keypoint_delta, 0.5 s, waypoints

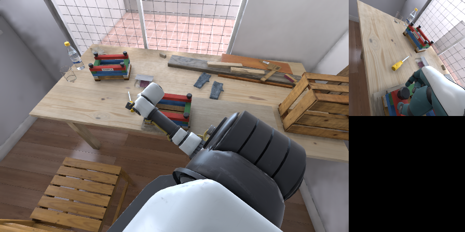R -153 633 508, 0 100 1, -55 0 84, 26, tips 15 18 124, 15 75 126, 6 44 74, -10 40 66, -21 40 58. Base. Head -51 54. Camera 793, 0 81 59, 100 0 0

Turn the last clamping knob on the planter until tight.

R501501500523499540473500457t500500500i500500500m500500499r500500500l501499502 B500500501 E503500
